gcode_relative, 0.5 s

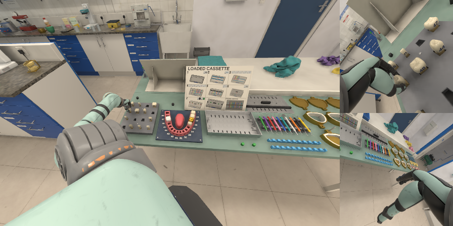R 439 -224 1041, 0 0 -100, 100 0 0, 81, tips 13 -10 103, 18 89 104, 3 90 105. L 200 735 828, 0 0 -100, -70 -72 0, 8, tips 13 -24 104, 14 -54 105, 6 -36 59. Base. Head 52 45. Camera 77 66 1429, 39 55 -74, 78 -62 -5

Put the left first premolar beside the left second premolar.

T2 G91 G1 X6.0 Y-11.0 Z56.9 A-0.2 B0.2 C4.4 S0.0
T2 M100 (middle) 0.0 -0.1 -3.1
